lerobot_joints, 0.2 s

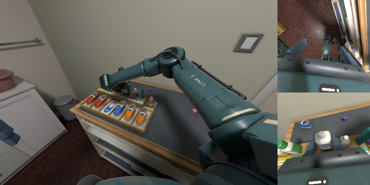R joints 104 12 -123 75 -122 86 116, 643 -192 125, 56 -62 -56, -74 -67 0, 45. L joints 119 61 -88 123 117 -105 66, 330 237 252, 0 0 -100, 0 -100 0, 110. Torso joints 327. Base. Camera 109 -37 461, 73 -35 -59, -43 -90 0
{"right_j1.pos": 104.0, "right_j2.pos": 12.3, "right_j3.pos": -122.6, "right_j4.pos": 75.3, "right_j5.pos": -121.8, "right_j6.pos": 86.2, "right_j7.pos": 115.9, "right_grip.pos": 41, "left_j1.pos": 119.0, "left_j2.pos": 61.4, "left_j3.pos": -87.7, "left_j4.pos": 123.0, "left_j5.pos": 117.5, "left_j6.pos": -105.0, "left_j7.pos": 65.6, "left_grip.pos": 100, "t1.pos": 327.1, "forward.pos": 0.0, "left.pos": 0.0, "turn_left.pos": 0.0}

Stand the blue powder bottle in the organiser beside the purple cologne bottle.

{"right_j1.pos": 103.8, "right_j2.pos": 12.4, "right_j3.pos": -122.7, "right_j4.pos": 75.3, "right_j5.pos": -121.9, "right_j6.pos": 86.2, "right_j7.pos": 116.0, "right_grip.pos": 35, "left_j1.pos": 119.0, "left_j2.pos": 61.4, "left_j3.pos": -87.7, "left_j4.pos": 123.0, "left_j5.pos": 117.5, "left_j6.pos": -105.0, "left_j7.pos": 65.6, "left_grip.pos": 100, "t1.pos": 327.1, "forward.pos": 0.0, "left.pos": 0.1, "turn_left.pos": 0.0}
